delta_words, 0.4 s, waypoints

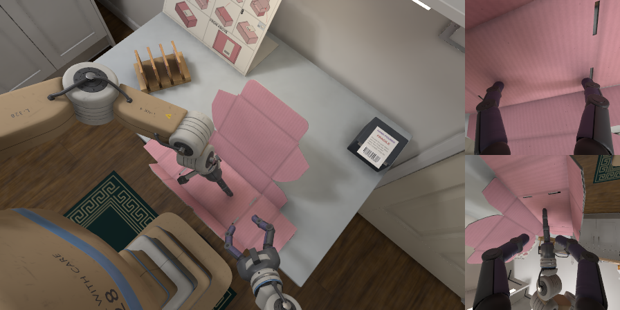R 56 703 70, -21 62 75, -91 16 -39, 44, tips 0 -31 146, 0 30 147. L -16 815 236, 18 98 11, -53 0 85, 126, tips 0 75 146, 0 -75 146. Base. Camera 1670, 4 94 34, 100 -4 0

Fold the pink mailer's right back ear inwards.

R right 57 down 8 away 17 tipnear 2 cw 18 tipleft 28t500500500i500500501 L left 1 down 7 near 1 tipaway 0 close 7t500492503i500508503 B500500500
